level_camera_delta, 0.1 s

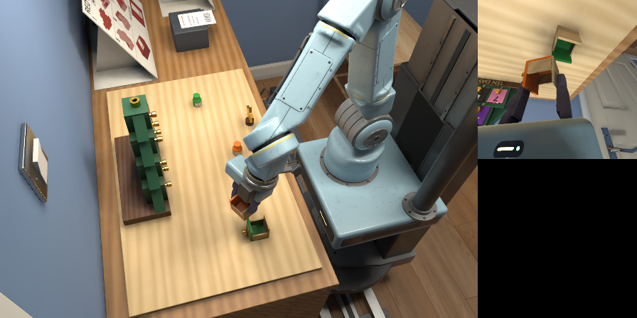R 28 765 459, -16 98 -11, 67 3 -74, 43. Camera 1678, 0 79 61, 100 0 0

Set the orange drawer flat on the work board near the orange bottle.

R483500543498517502495
